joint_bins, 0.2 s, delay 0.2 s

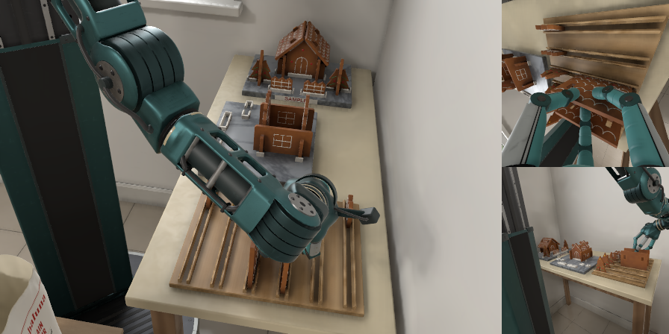R joints -17 40 33 63 -96 87, 427 268 108, -42 27 -87, 26 -87 -41, 25, tips 0 -20 152, 19 11 152, -19 11 152. Torso joints 756. Base. Camera 823 -107 658, -64 45 -62, 54 84 5

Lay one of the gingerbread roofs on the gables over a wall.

128 128 128 128 128 128 19 128 131 128 126 127 128 130 127 128 128 128 128 128
